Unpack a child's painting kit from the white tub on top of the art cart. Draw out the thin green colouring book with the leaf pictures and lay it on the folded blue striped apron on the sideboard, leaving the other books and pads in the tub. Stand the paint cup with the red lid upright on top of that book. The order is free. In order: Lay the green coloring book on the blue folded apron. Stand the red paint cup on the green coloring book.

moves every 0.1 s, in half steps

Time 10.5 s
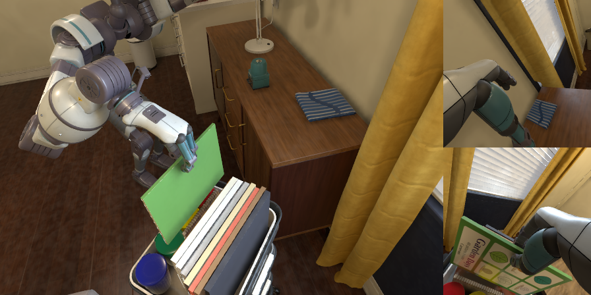C544 R470619369515599494581484443002t521545653i530567654m506568654e350636417 L520559534521597486419526553119t522514652i530370654m506370654e510585644

R553466559517528498500
R559486564520532498500
R562498566520532498500
R562500566520532498500
R559500567520532498500e565494515
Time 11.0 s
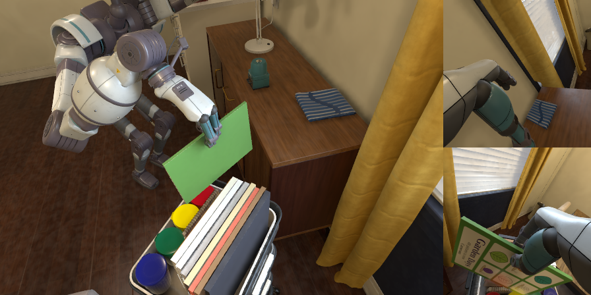C544 R486617387517598507560495420002t521545653i530567654m506568654e368634420 L521559534521597486419525553119t522514652i530370654m506370654e510585643

R559498567520530498500e566492518
R559498567520530498500e570492522
R559498567520532498500e572494526
R559498567520532498500e572496528
R559500567520530498500e573496531
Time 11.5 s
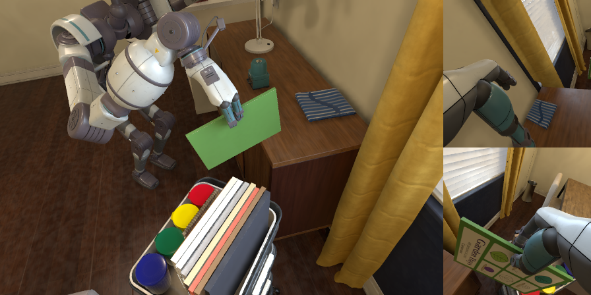C544 R500617404523596518537508408002t521545653i530567654m506568654e386633426 L521559534521597486419525553119t522514652i530370654m506370654e510585643

R559500567520530498500e573494534
R558498568520532498500e567490535
R558498568520532498500e555472527
R558498568520532498500e539454519
R558496565520532498500e531442515
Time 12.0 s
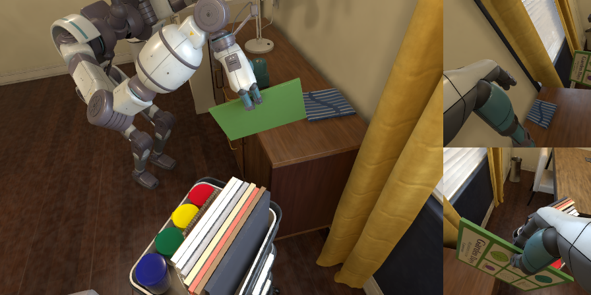C544 R518617424532591528507527404002t521545653i530567654m506567654e402627433 L521559534521597486419525553119t522514652i530370654m506370654e510585643

R556498567520530498500e530440517
R556498567521532497500e530440520
R558498568521532497500e532438524
R556498567521532497500e534442528
R556498567519532495500e543460536
